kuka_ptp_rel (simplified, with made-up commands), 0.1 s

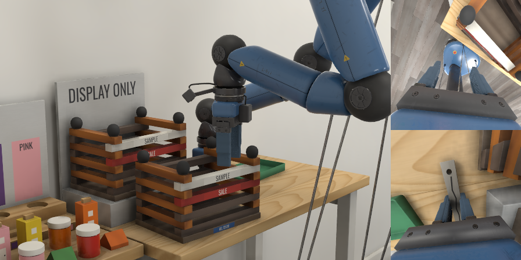R joints -21 26 43 0 -70 21, 525 -43 815, 0 0 -100, 0 100 0, 23. L joints 4 -32 140 0 -108 -160, 231 227 1007, 0 0 -100, 40 -92 0, 70. Torso joints 830. Base. Camera -595 1233 1323, 66 -72 -19, -74 -68 -1

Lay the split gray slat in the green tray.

R: PTP_REL {A1 0.02, A2 -1.07, A3 3.26, A4 0.01, A5 -2.18, A6 0.22}
R: GRIP(0.0)
L: PTP_REL {A1 -0.02, A2 -0.06, A3 0.04, A4 0.00, A5 0.03, A6 0.02}
